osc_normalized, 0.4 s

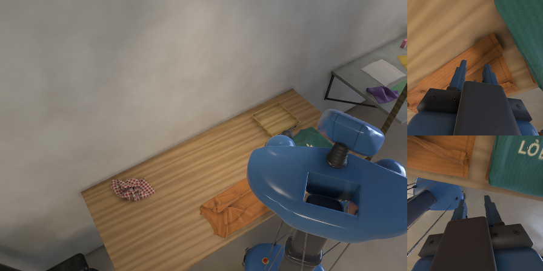R 424 -37 949, 10 11 -99, 95 -30 7, 40. L 528 222 928, 6 11 -99, 9 -99 -10, 37. Base. Camera -871 209 2741, 60 22 -77, 31 -95 -3

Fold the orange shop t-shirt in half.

[-0.030, 0.162, -0.088, -0.046, 0.058, -0.159, 0.16, 0.073, -0.024, -0.084, -0.044, 0.007, 0.345, 0.21, 0.000, 0.000, 0.000]
